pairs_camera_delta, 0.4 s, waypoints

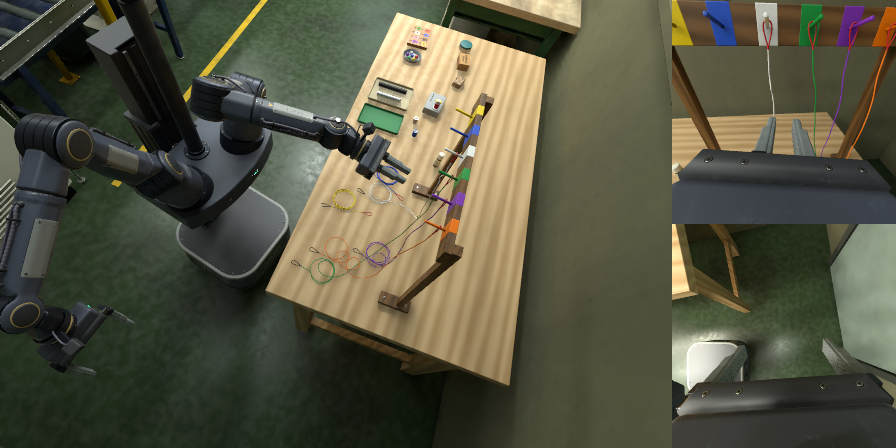R -516 277 771, 22 56 80, -44 79 -43, 110. L 184 -134 924, 87 50 5, -45 82 -36, 23. Camera 1080, 9 -44 -89

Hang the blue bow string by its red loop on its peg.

R: position x=+0 y=+0 z=+0 | L: position x=+2 y=-6 z=+116 rotation rx=+14.8 ry=-17.9 rz=+16.4
